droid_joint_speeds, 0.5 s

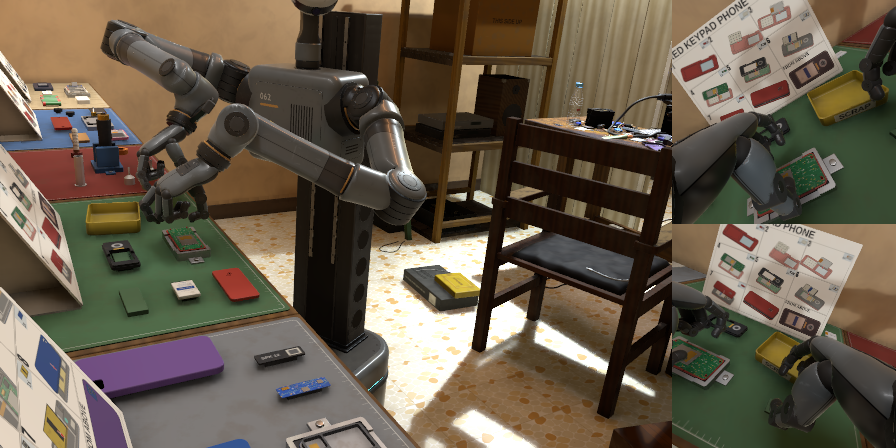R joints 100 61 -84 118 -113 76 -61, 505 -22 63, 13 31 -94, 88 -47 -3, 21, tips 18 20 118, 26 72 121, 6 44 71, -13 40 63. L joints 41 49 -30 115 56 -79 33, 594 115 43, -4 -11 -99, -91 42 -1, 29, tips 17 -15 108, 27 -78 109, 6 -44 75, -13 -40 66. Torso joints 465. Base. Camera 1321 948 450, -79 -51 -34, -56 82 6

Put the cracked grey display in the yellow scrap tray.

[0.00, 0.00, 0.00, 0.00, 0.00, 0.00, 0.00, 0.78, 0.000, -0.005, 0.001, 0.000, 0.005, 0.000, 0.000, 0.000, -0.011, 0.000, 0.000, -0.009, -0.09, 0.02, 0.00, 0.09, -0.04, 0.03, 0.01, 0.70, 0.000, 0.000, 0.000, 0.000, 0.000, 0.000, 0.000, 0.000, 0.000, 0.000, 0.000, 0.000, 0.000, 0.000, 0.000, 0.000]
